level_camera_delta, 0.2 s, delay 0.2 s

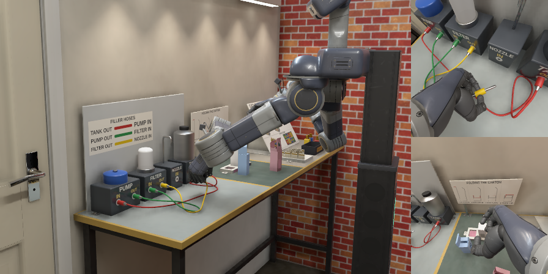R 225 306 2043, -43 76 -48, -74 0 67, 19, tips 17 23 106, 17 71 108, 6 43 74, -10 40 66, -21 39 60. L -7 486 1698, 21 87 44, 85 -38 35, 3, tips 18 -33 106, 18 -59 108, 7 -45 64, -10 -42 56, -22 -42 51. Base. Camera 534, 0 18 98, 100 -1 0

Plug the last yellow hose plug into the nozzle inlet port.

R500500500500500500501t500500501i500500500m500500500r500501500l500500500 L485505513506469489497t500497498i501504498m500500500r500501500l500500501 B500500500
